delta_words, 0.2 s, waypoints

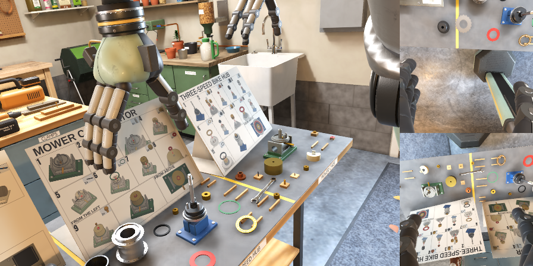R 144 94 818, 0 100 0, -68 0 -74, 126, tips 0 -73 145, 23 103 129, 0 71 147, -23 103 129. L -101 176 424, 0 100 -1, 68 0 73, 126, tips 0 76 145, 23 -74 147, 0 -74 147, -23 -74 147. Base. Camera 535, -4 39 92, 99 11 0

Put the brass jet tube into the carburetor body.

R right 10 down 76 near 2 tipaway 0 close 29t500514500i500500500m500483500r500500500 L right 0 tipaway 0 B500500500
